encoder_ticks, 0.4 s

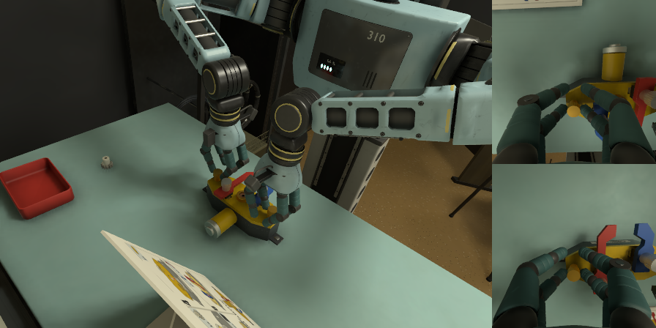R joints 105 39 -116 118 -82 71 167, 379 -116 77, -8 1 -100, 5 100 0, 15, tips 19 -17 131, 19 14 131, -19 16 132, -19 -17 132. L joints 104 22 -114 108 -89 68 -9, 417 37 78, 9 0 -100, -6 -100 0, 14, tips 19 17 131, 19 -14 131, -19 -17 132, -19 17 132. Torso joints 705. Base. Camera 796 229 524, -65 -45 -62, -64 76 12
3246,2488,723,3386,1115,2852,3949,15,19,-17,131,19,14,131,-19,16,132,-19,-17,132,3228,2302,756,3282,1039,2823,1946,14,19,17,131,19,-14,131,-19,-17,132,-19,17,132,705,0,0,2048

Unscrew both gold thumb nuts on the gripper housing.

3244,2489,724,3384,1114,2853,3922,0,19,-7,128,19,1,125,-19,1,125,-19,-1,125,3229,2303,756,3283,1040,2825,1971,0,19,6,127,19,0,125,-19,0,125,-19,0,125,705,0,0,2048
